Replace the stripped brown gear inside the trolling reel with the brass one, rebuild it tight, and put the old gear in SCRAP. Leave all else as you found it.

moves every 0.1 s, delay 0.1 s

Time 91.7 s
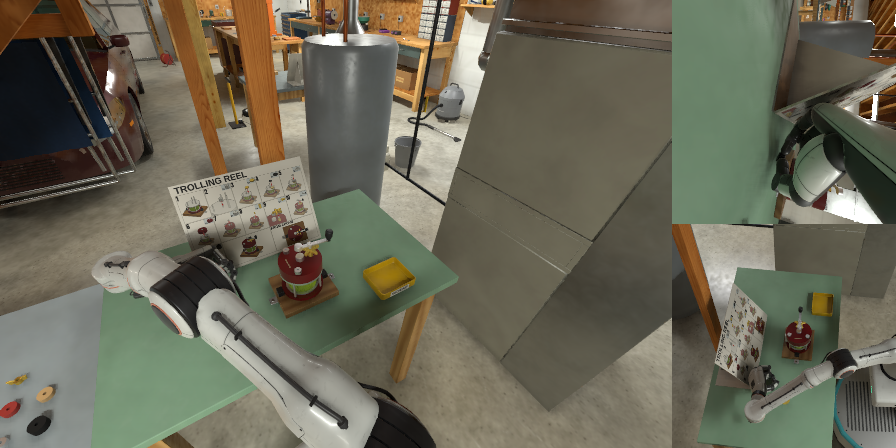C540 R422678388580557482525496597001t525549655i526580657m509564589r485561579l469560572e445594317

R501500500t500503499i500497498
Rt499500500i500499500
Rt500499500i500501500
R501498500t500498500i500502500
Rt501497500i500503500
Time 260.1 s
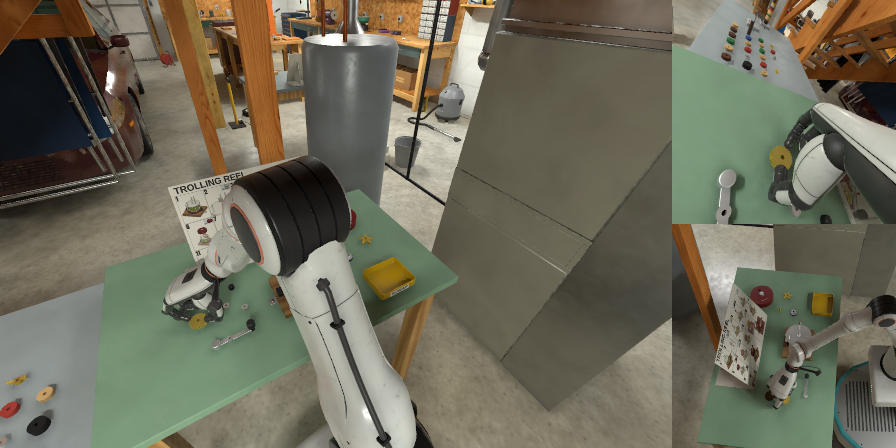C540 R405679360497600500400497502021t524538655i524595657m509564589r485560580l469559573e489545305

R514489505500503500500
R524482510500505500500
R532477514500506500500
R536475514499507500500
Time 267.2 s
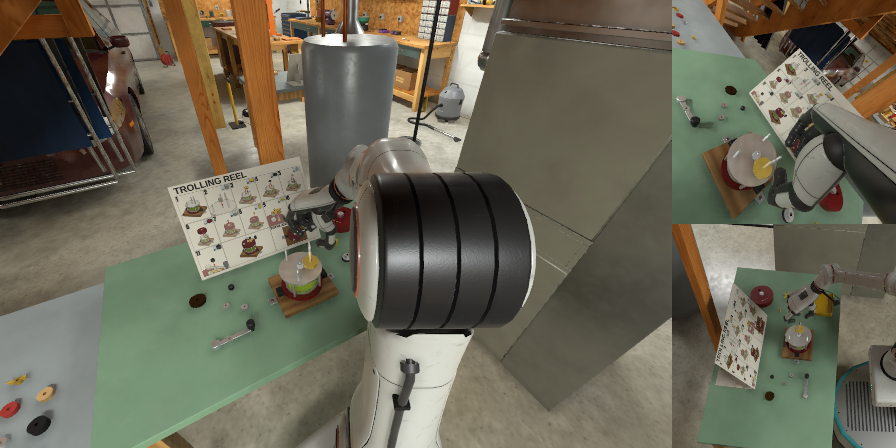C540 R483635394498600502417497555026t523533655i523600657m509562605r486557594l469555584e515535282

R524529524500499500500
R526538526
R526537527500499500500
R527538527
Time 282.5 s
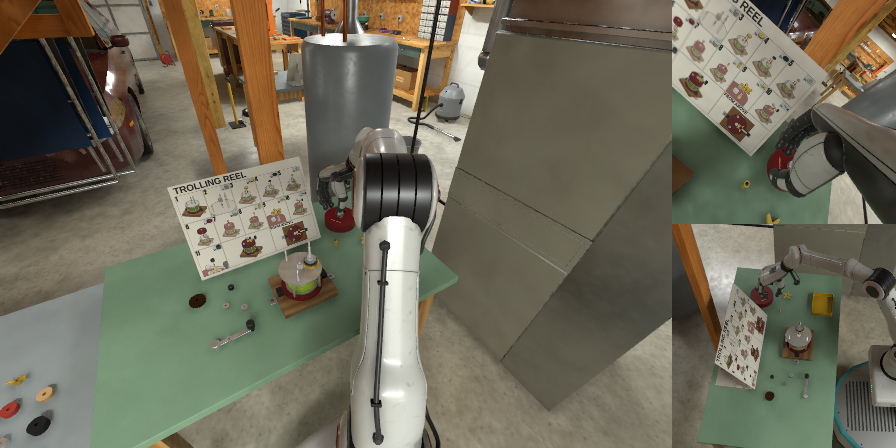C540 R498647448500600499438501578034t521538677i534594678m509594678r486557594l470556584e518553326

R507511521t500501500
R507511520
R507512521
R506512521
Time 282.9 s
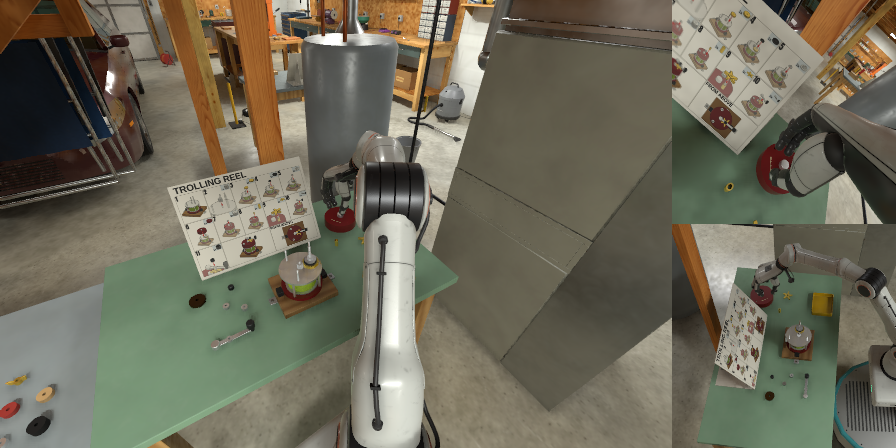C540 R501653457500600500438500578034t521539677i534594678m509595678r486557594l470556584e519560335

R506512520
R505510518
R504508515
R503503508
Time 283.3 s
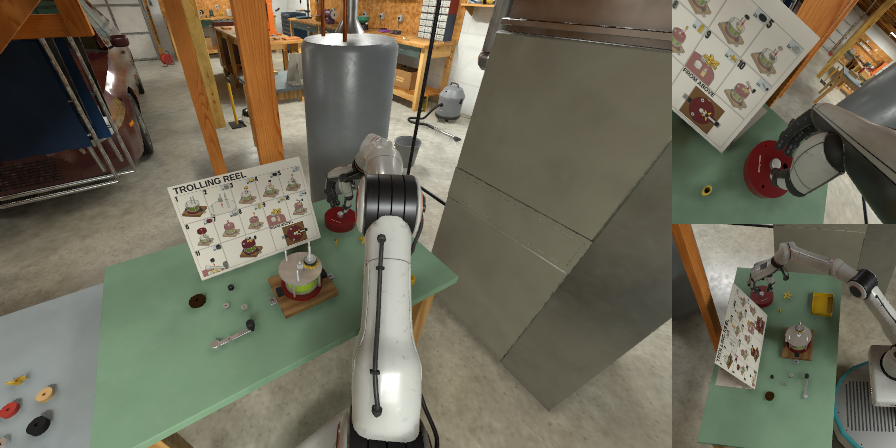C540 R504659467500600499438500578034t521539677i534594678m509595678r486557594l470556584e521570343

hold
hold
hold
R499505498
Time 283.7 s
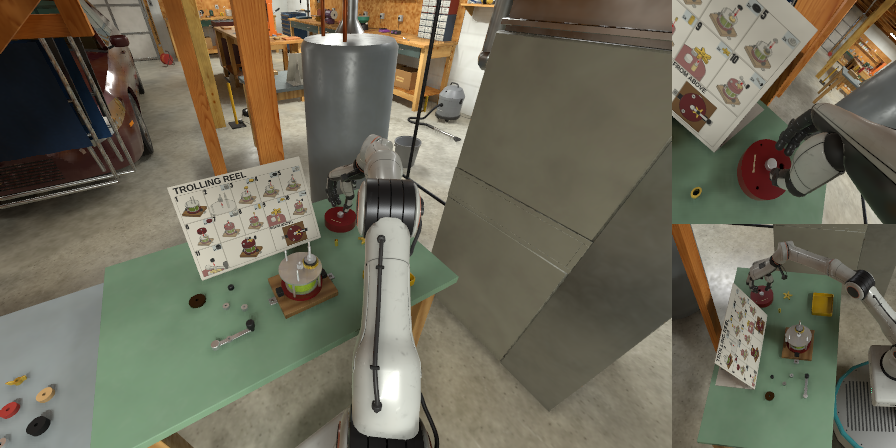C540 R505660469500600500438500579034t521539677i534594678m509595678r486557594l470556584e521573345

R499511498
R499515499
R499514499
R500511499
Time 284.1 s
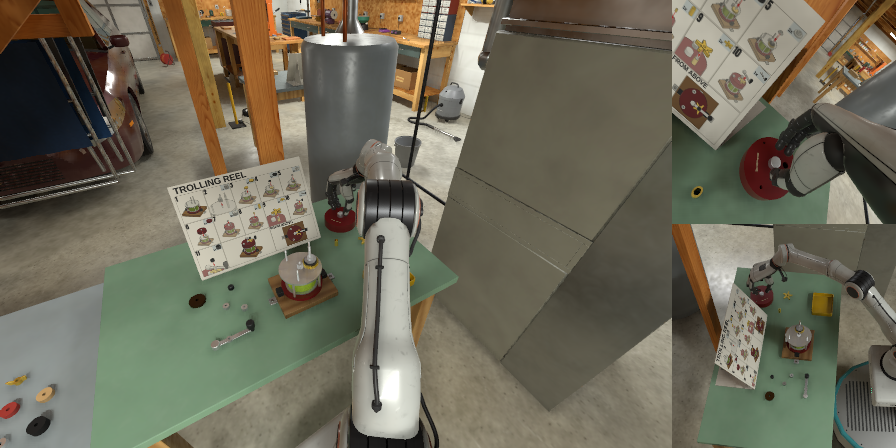C540 R505664469500600500438500579034t521539677i534594678m509595678r486557594l470556584e521574345

R500506499t500504500i500498500m500497500
R500503498t500506500i500496500m500494500
Rt500506500i500496500
Rt500506499i500496500m500494499
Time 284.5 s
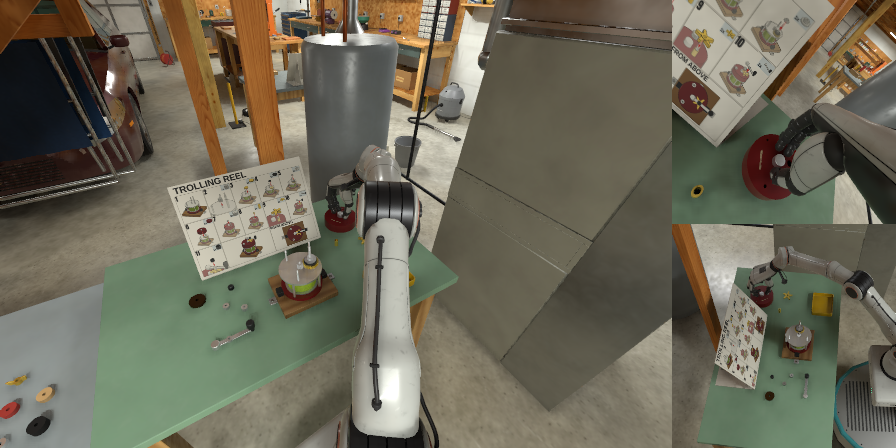C540 R505668469500600500438500579029t521542677i534592678m509591678r486557594l470556584e521575346

Rt500506499i500496500m500494499
Rt500505500i500496500m500495500
Rt500504500i500495500m500496500
Rt500499500i500495500m500501500
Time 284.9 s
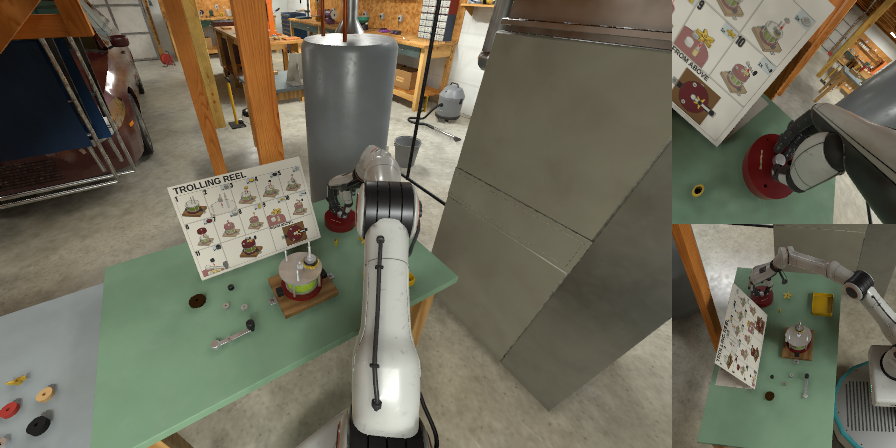C540 R505668469500600500438500579018t521547677i534587678m509585678r486557594l470556584e521575346

Ri500495500
R500501499t500509498i499498499m500496499r500500499l500500499
Rt501517496i499496498m500492498r500500496l500500496
Rt502522493i498493497m499490496l501501496
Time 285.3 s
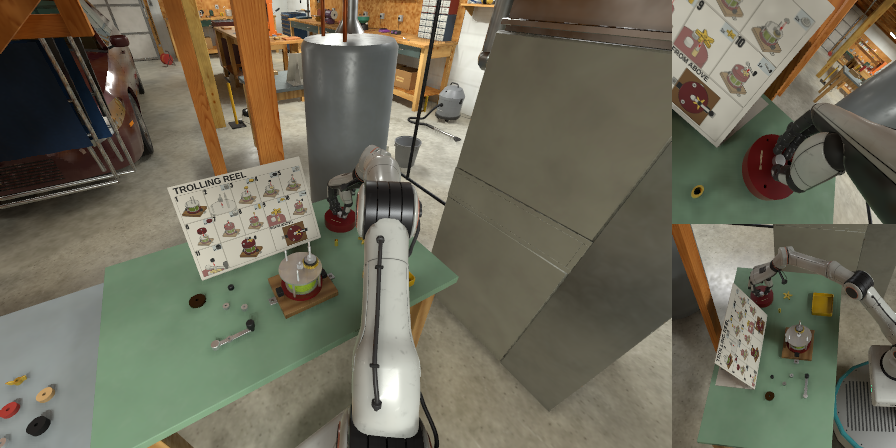C540 R504668469500600500438500579016t521546677i534583678m509585678r486557593l470556584e521575346

Rr500500496l501501496
R500499499i498491497m499490496r500500496l501501497
R500491499t502519494r500500496l501501497
R499482497500501500500t502516495i499492497m500491496r500501496l500501497
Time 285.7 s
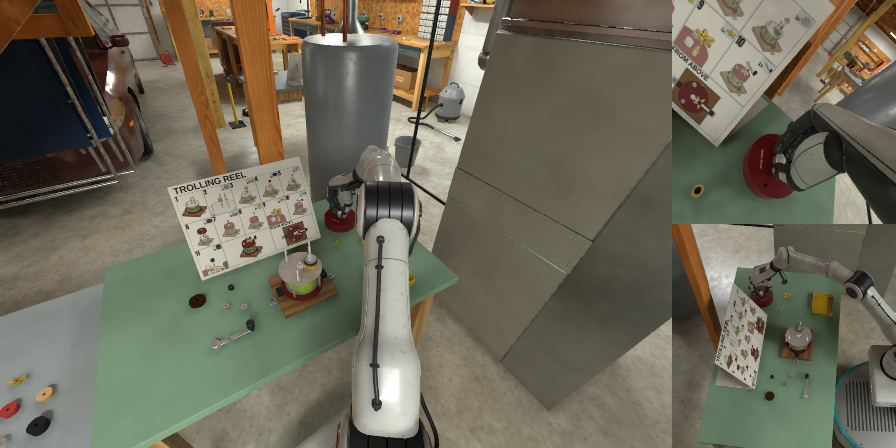C540 R505668469500600500438500579013t521550676i533584678m508584678r486557588l470557579e521575346

R495470487500503500500t501514496i499493498m500492497r499501496l500501497
R491463476500505500500t501513496r499501496l500501497
R488461468500506499500t501515496r499501496l500501497
R486462463500507499500t501517495i499492497m500491496l500501497
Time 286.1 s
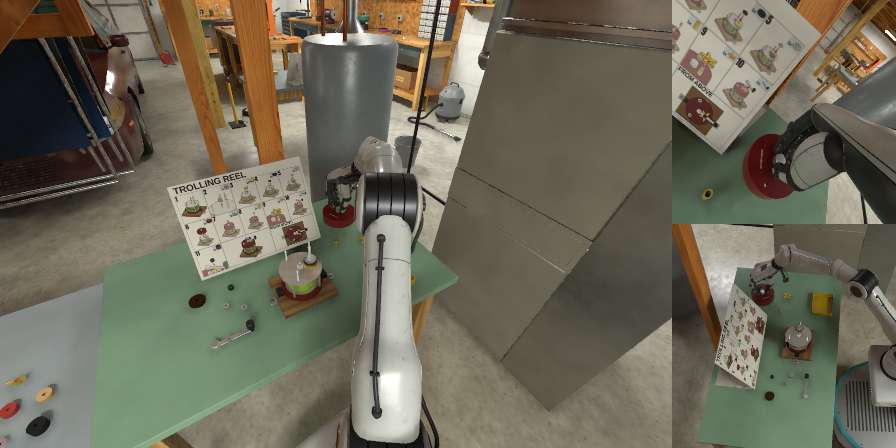C540 R503657464500600500442499581013t521549676i534584678m509584678r486558583l469558575e520566339

R485463461499508500500t502519494i498491497m500490496r500502498
R486463461499508500500
R486464462499508499500r500502499
R486463462499508499500
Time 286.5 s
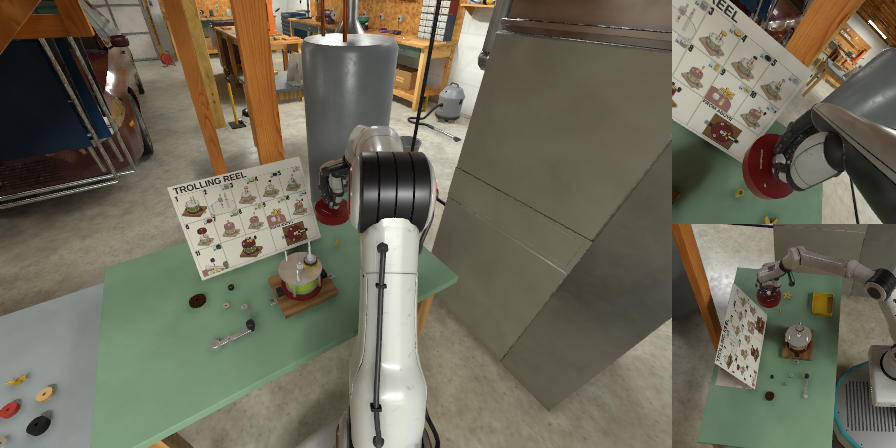C540 R497641448500600501452499588013t521549677i533584678m509584678r486560580l469560572e516549321

R486463462499508500500
R486465461498508500500
R485467459498508500500
R484470457499508499500
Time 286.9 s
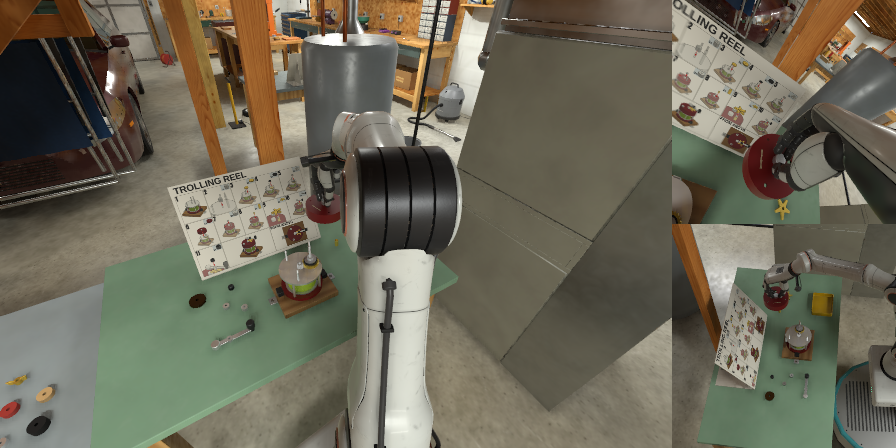C540 R491626432500600502463498593013t521549677i533584678m509584678r486561579l469560572e514539301

R483477455499508499500
R483483453498508500500
R483490452498508500500
R482495451498508500500
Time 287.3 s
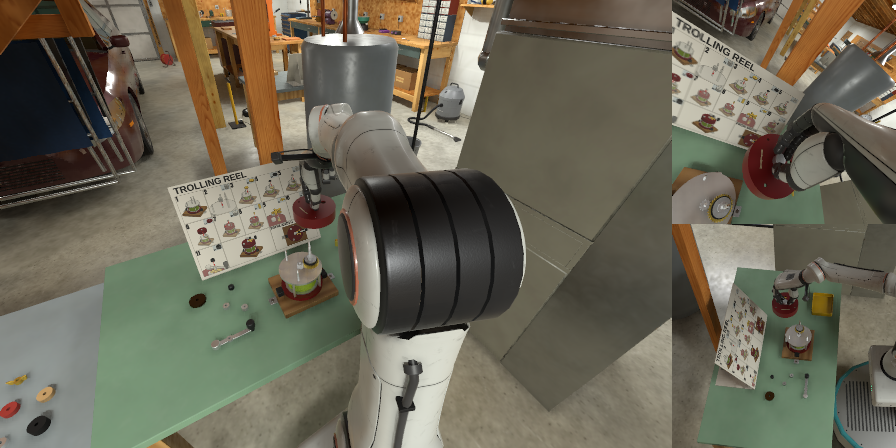C540 R483616413500600502476498597013t521549677i533584678m509584678r486561579l469560572e514534279

R482500452498507499500
R484504456499507499500
R489515469499505500500
R494525485
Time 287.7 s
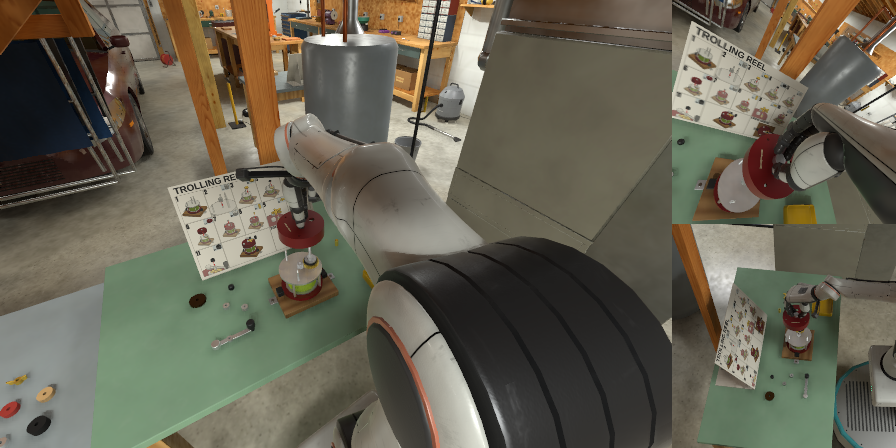C540 R476615392500600502487498599013t521549677i533584678m509584678r486561579l469560572e519535262

R498527496
R499521499498500500500
R500511499
Ri499491497m499489495
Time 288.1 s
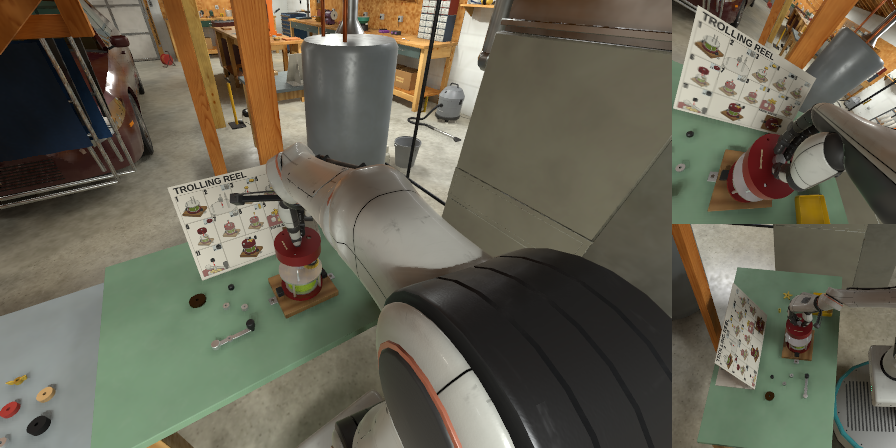C540 R474626388500600501489499599013t522549677i533584678m509584678r486561579l469560572e519535262

hold
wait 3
R501500500
R501500501
hold
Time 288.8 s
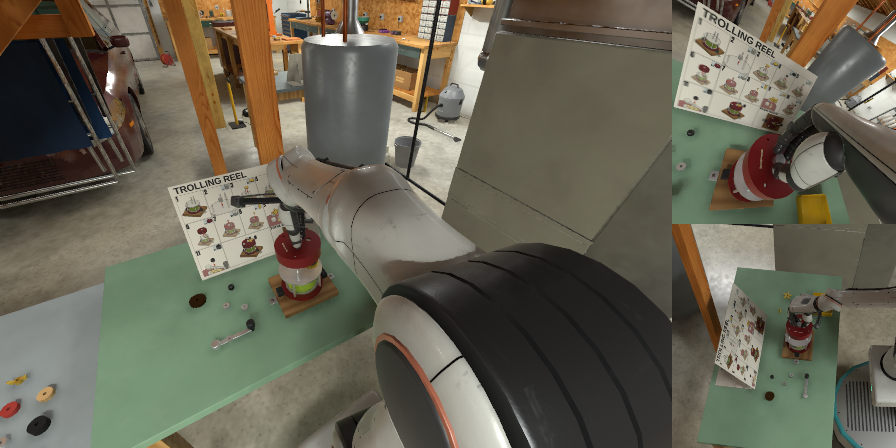C540 R474627388500600500489500599013t522549677i534584678m509584678r486561579l469560572e519534262

R501499500501500500500
hold
hold
R499503500
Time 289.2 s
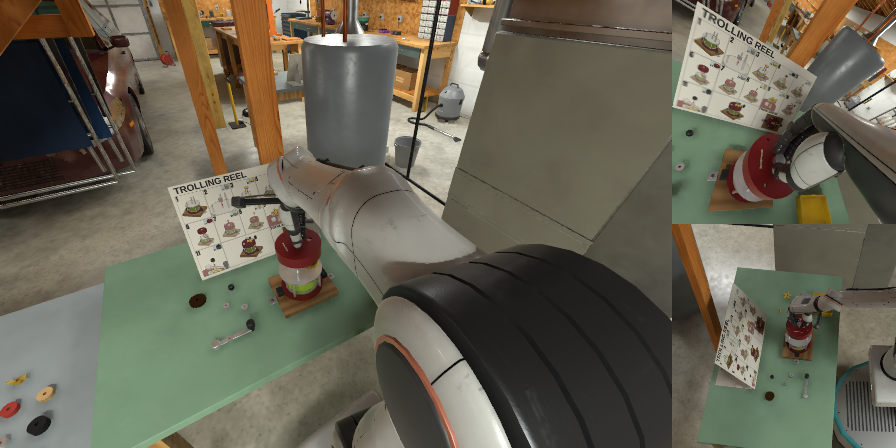C540 R474627388500600501489499599013t522549677i534584678m509584678r486561579l469560572e519535262

R499507499499499499500
R500512499
R500516500
R500518500
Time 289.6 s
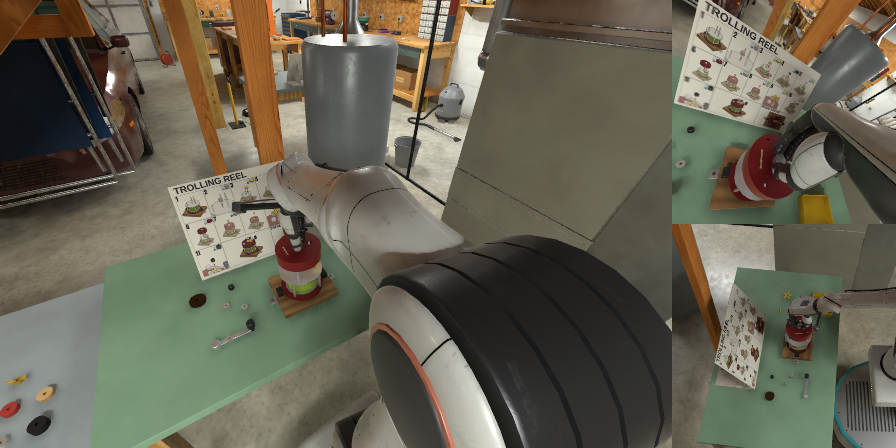C540 R474631388501600500488500599013t522549677i534584678m509584678r486561579l469560572e519534264

R500517500
R501514499
R501510499
R501506500
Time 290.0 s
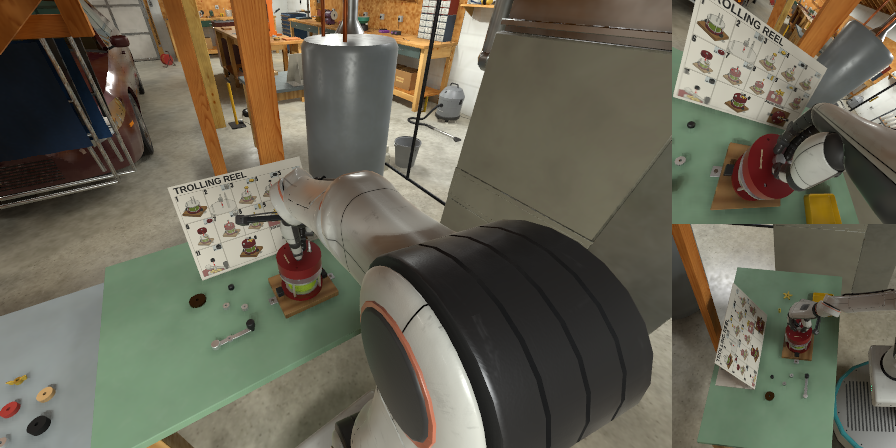C540 R474638388501600500488500599013t522549677i534584678m509584678r486561579l469560572e517534266

R501505500
R500502500
hold
hold
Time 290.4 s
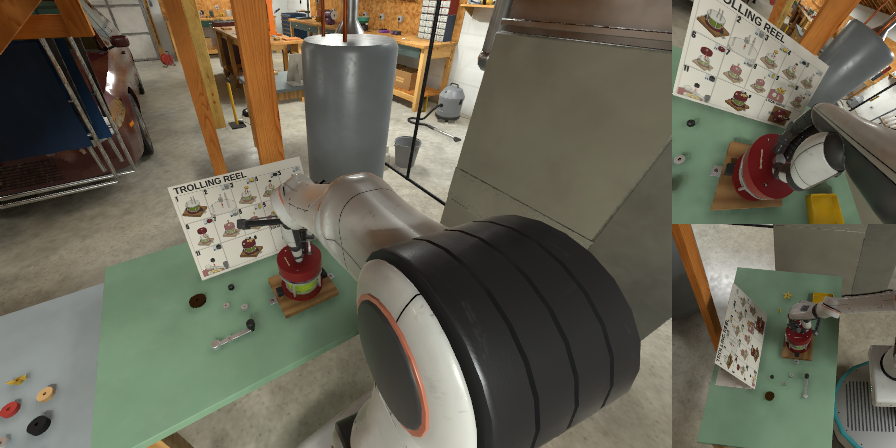C540 R474640388501600500488500599013t522549677i534584678m509584678r486561579l469560572e517534267

hold
R501501499
R501504499501500500500
R500505500
R500504500
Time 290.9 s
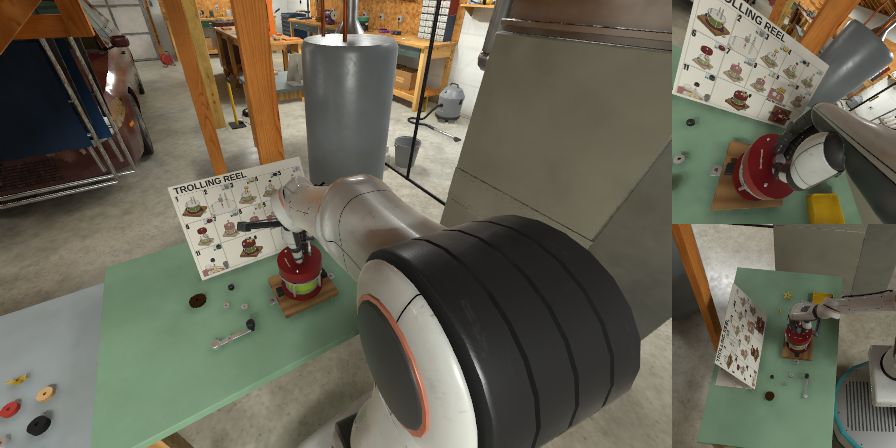C540 R474641388501600501488499599013t522549677i534584678m509584678r486561579l469560572e517534267

hold
R501500499500501500500
hold
hold
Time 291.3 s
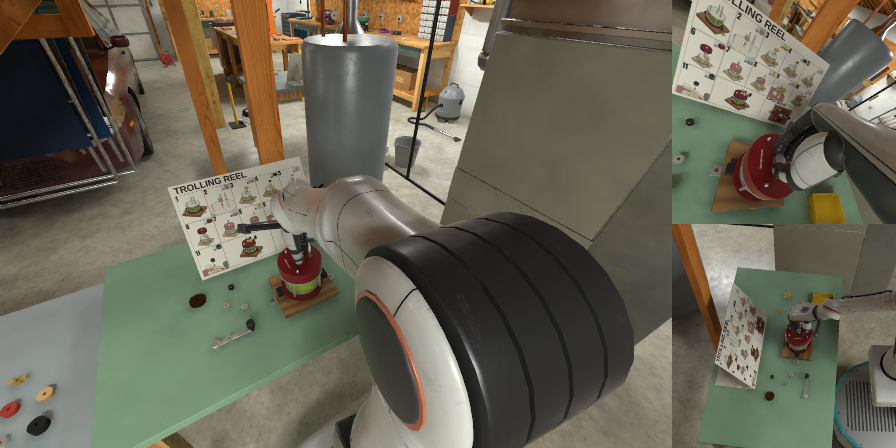C540 R474642388501600501489499599013t522549677i534584678m509584678r486561579l469560572e517534268

Rt501516495i498492497m500490495
Rt501512497i498494498m500492496
Rt500509498i499496499m500493497
Rt500506498i499497499m500495498
R500500500t500503499i500499499m500498499
R500501500t500500499i500500499m500501500
Rt500499500i500501500
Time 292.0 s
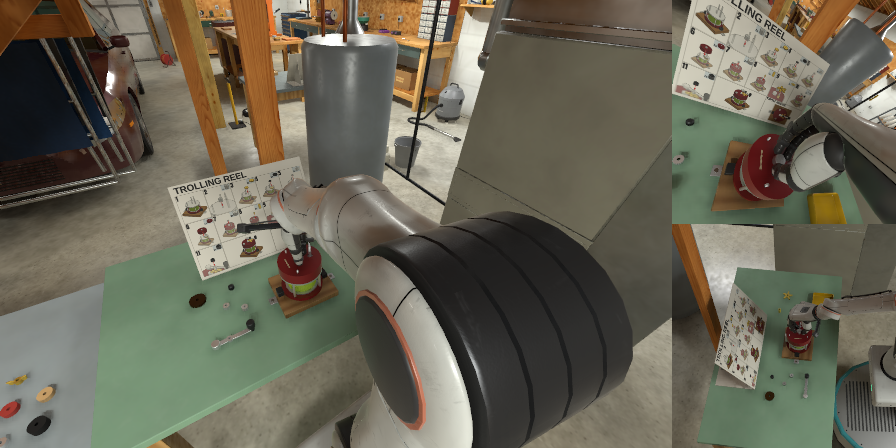C540 R474642388501600501489500599015t521548677i534584678m509584678r486561579l469560572e517534268

R501500500t500499500i500502500m500502500
Rt500498500i500503500m500503500
Rt500494500i500506500m500506500r500499502l500499502
Rt500490500i500507501m500508500r500496505
Rt500490500r500498508l501497507
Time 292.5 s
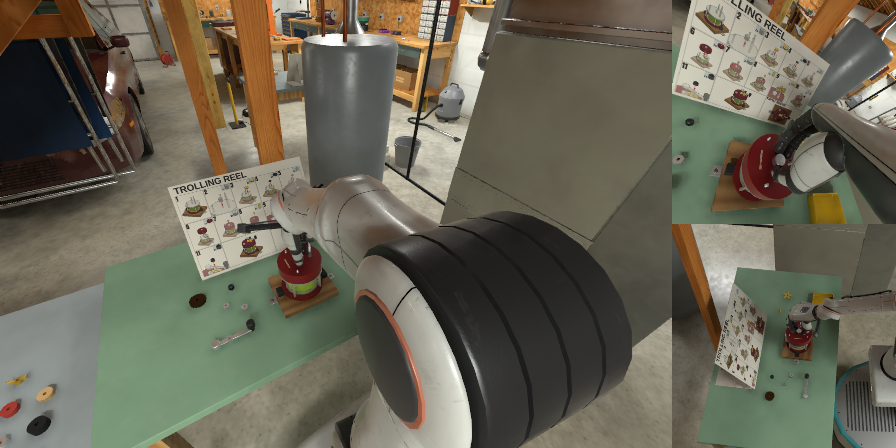C540 R474642388501600501489499599025t521543676i534590678m509590678r486560581l469559573e517534268

Rt500493500i500503500r500499506l501498504
Rr500500503l501498507
R500499499r500500503l501499506
R500493499r500500503
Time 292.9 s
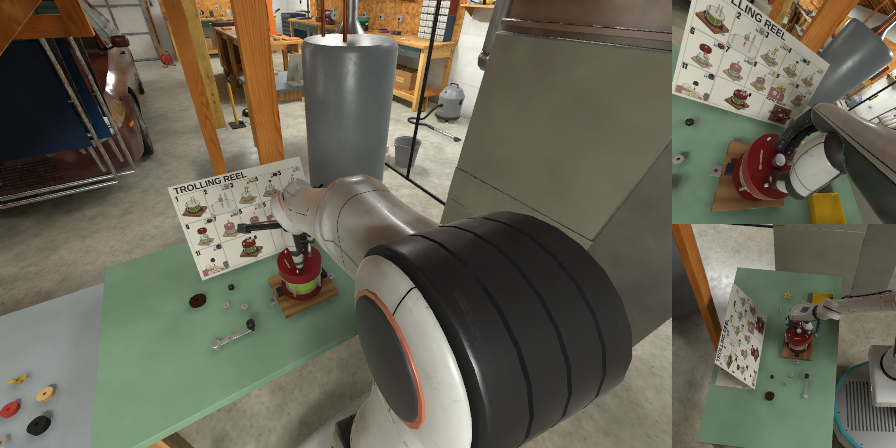C540 R474642388501600501489499599037t521536676i534594678m509594678r486558588l469556581e517534268

R500485500t500502500r500500503
R500476500t500503500r500500503l500500501
R501472500t500503500r500500503
R501475500t500502500
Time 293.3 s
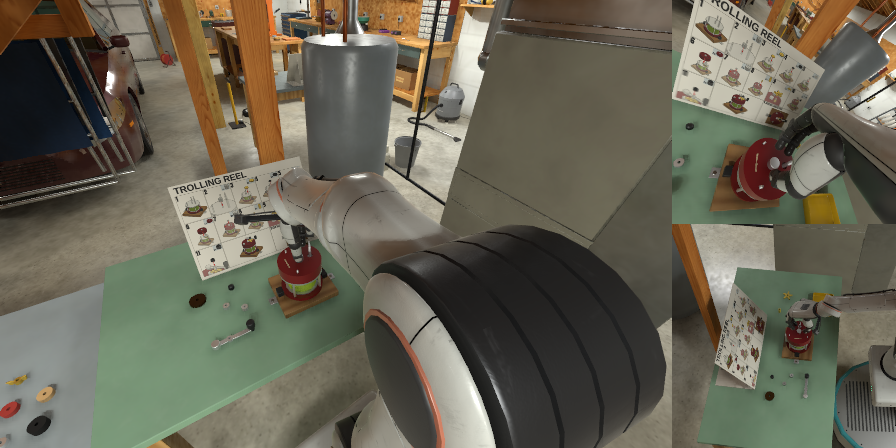C540 R474635388501600501489499599036t521537676i534594678m509594678r486558592l470555584e518534265

R500481500
R500491500
hold
hold
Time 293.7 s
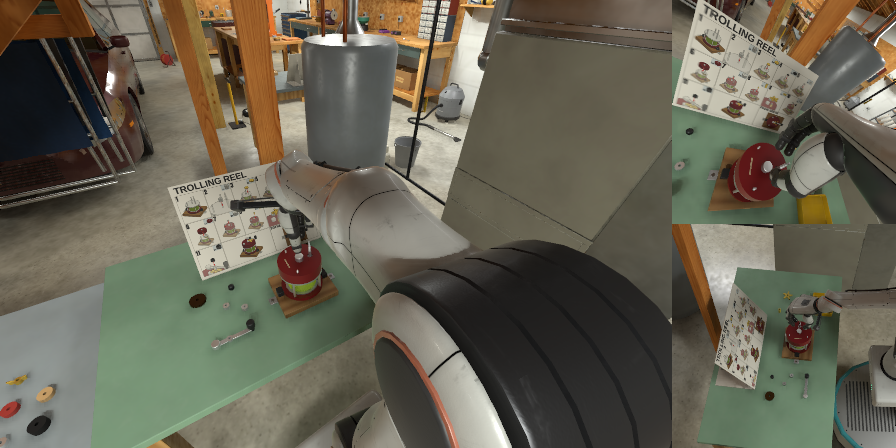C540 R474628388501600501489499599034t522539676i534594678m509594678r486558594l469555584e519534263

hold
Rt499494501i499508502m499495497
Rt499478503i496526504m498477480
Rt500461502i496542501m498470456
Rt501458498i493537497m500475444
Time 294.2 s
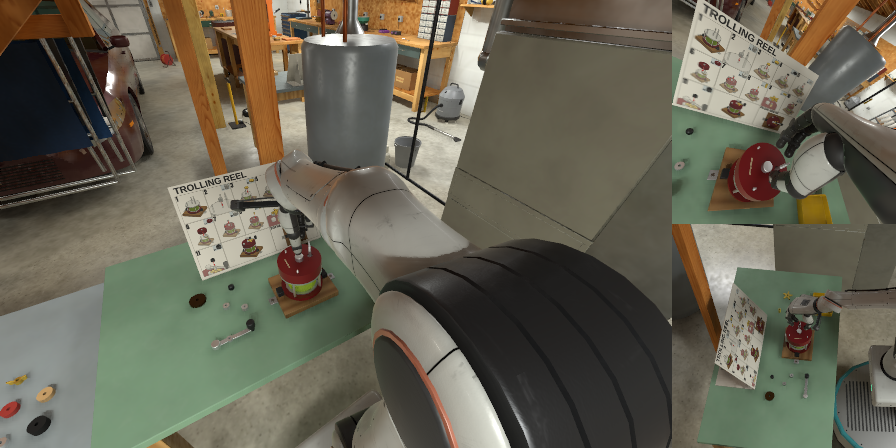C540 R474629388501600501489499599044t521530678i532606681m508584671r486558594l469555584e519534263

Rt501469496i492526495m501493454
Ri493513496
Rm501501490
hold
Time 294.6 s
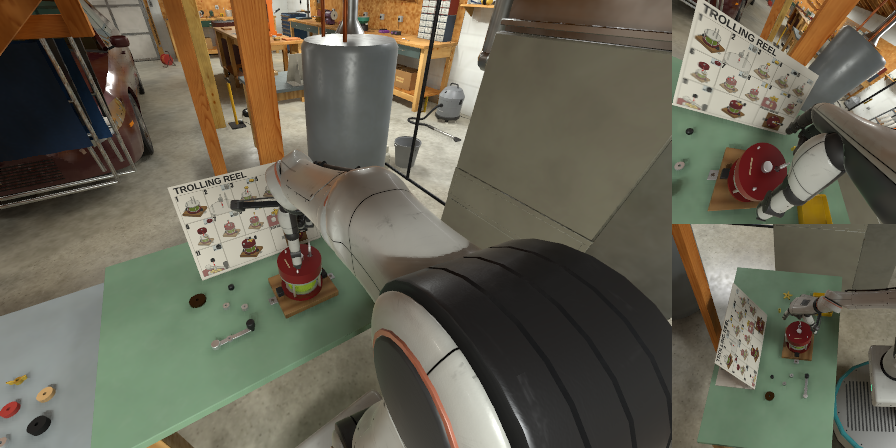C540 R474629388501600501489499599097t522486676i523647677m508562609r486558594l469555584e519534263

Rt500499500
hold
Rt500503501i500497501
R498501499t500511501i500487502
R494504498500501500500t500515501i500482502
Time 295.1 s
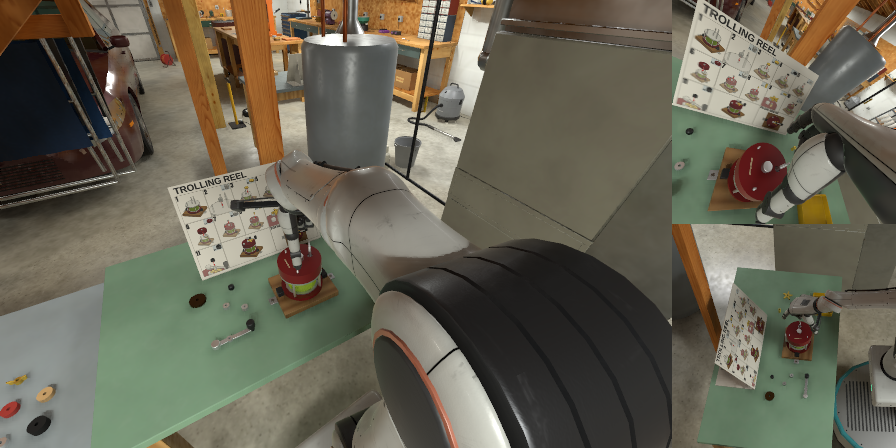C540 R474629388501600501489499599099t522485675i522648676m509562605r486558594l469555584e519534263

R491507497500503500500t500513500i500485501
R489508496500503500500t499511500i499488500
R489508496500503500500t499513500i499488500
R489508496501503500500t500514500i500489500
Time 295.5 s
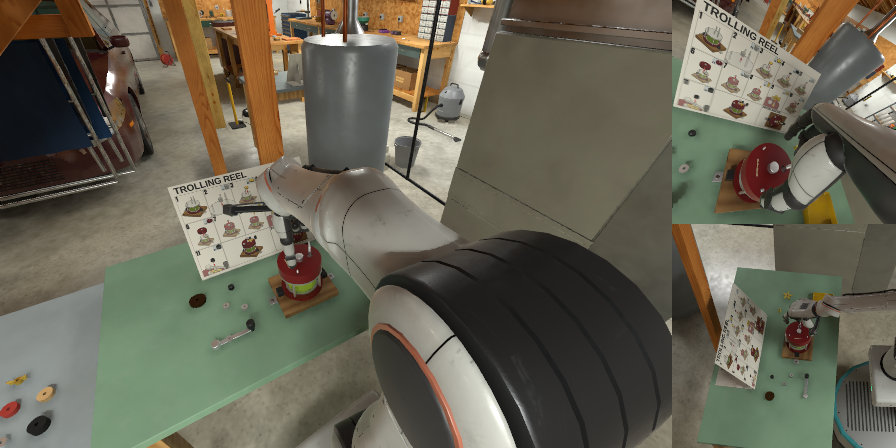C540 R470631387501600501492499600071t522503677i522627678m509562605r486558594l469555584e519534264

R489508496501503500500t500512500i500489497
R488508495500503501500t500509499i500488490
R488509496500503501500t500509493i501488482
R488509496500503500500t501510485i503489483
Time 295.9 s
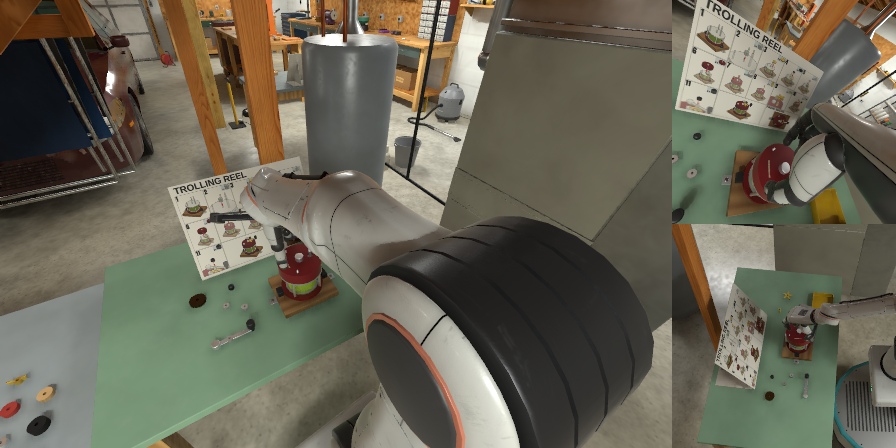C540 R465635385501600501497499600046t521518676i521610674m509562605r486558594l469555584e518534267

R487509495500503500500t501507486i502490490
R487509495500503500500i501490496
R488510496500503500500t501506491
R487510496500503500500t502511494i501495500
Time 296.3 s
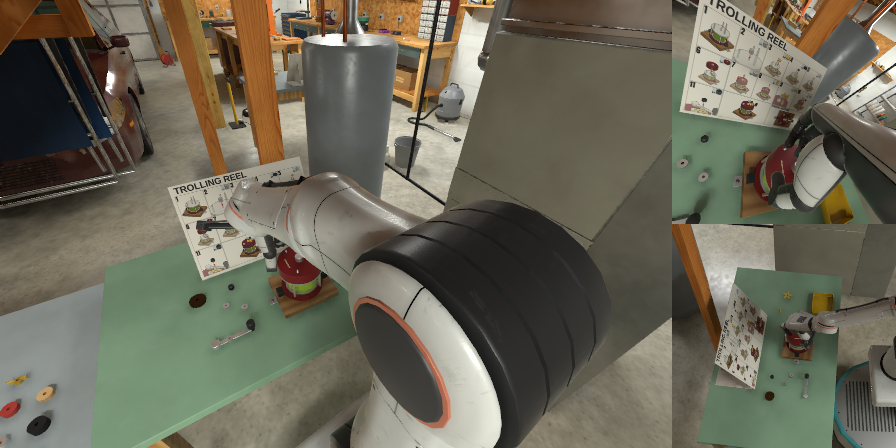C540 R459639384501600501502498600028t522529661i524595657m509562605r486558594l469555584e516534270

R488509496501504501500t502510496i501496500
R487509495501504501500t501507499
R488509495500503500500i500498500
R488509496500503500500
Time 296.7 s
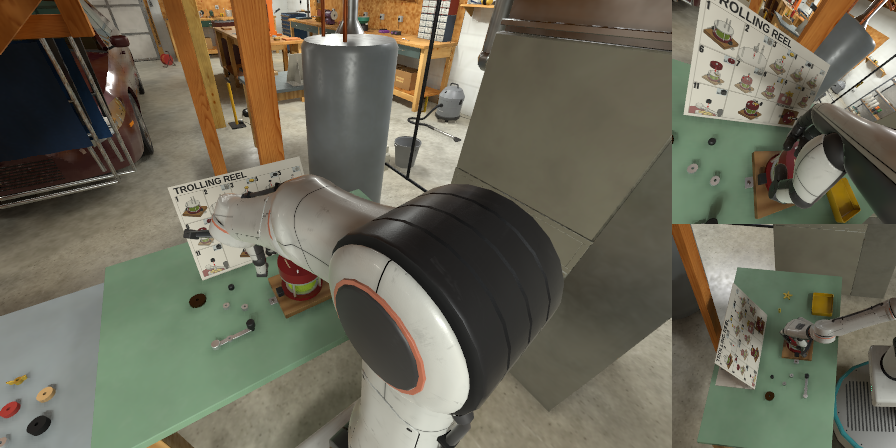C540 R453644382500600502508498600014t524540655i525590656m509562605r486558594l469555584e514534274

R487509496500503500500t500502500
R488509496500503500500t500499500
R487509496500503501500t500500499i500497499m500500498r500500498l501500498
R487509495500503501500t500502500i500499500m500500501r500499500l501500500
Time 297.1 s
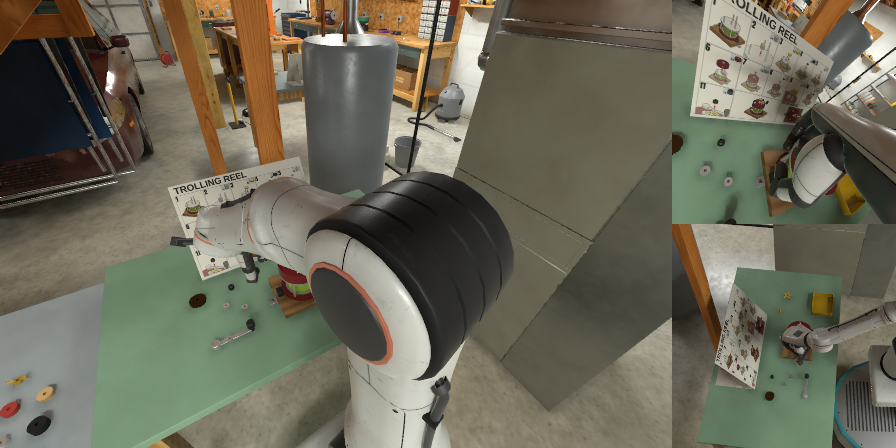C540 R447648380501600502513497599011t524542655i525589657m509562605r486558594l469555584e510534278

R488509495500503500500t500503499i500498499m500500499r500500499l501500500
R488509496501503500500t500502500m500500498r500500498l500501498
R488509496500504500500i500501500m500501501r500500501l500500501
R488509496500503500500
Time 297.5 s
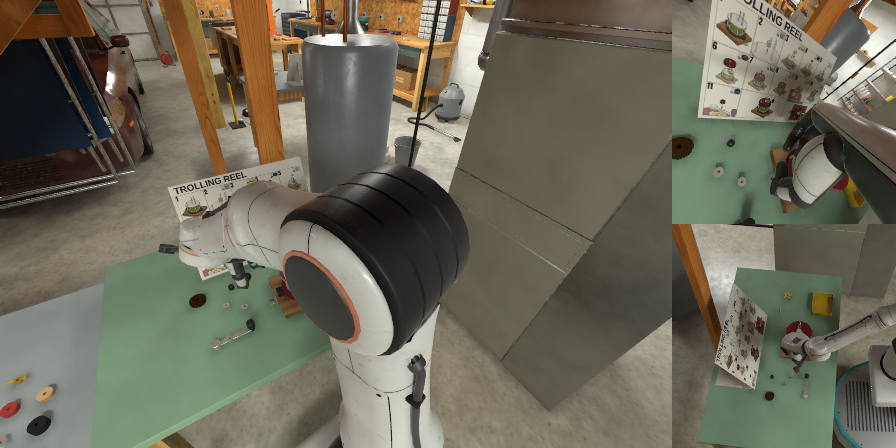C540 R442652378501600503518497598009t524544654i525587656m509561603r486557592l470556583e505535282

R488509496500503500500
R488509495500503500500
R488508496500503501500
R487509496501503501500
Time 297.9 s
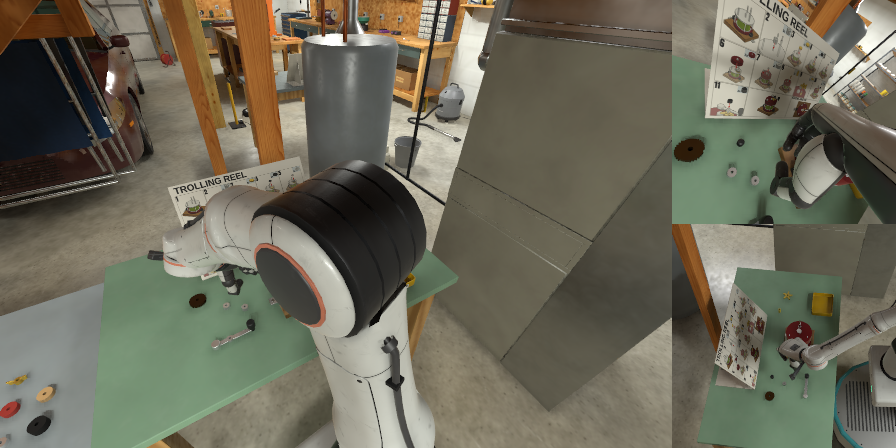C540 R436657376501600503523497597010t524544654i525589656m509562605r486557594l470555585e500536285

R488509495501504500500
R488509495500503500500
R488509496500503500500
R488509496500503500500
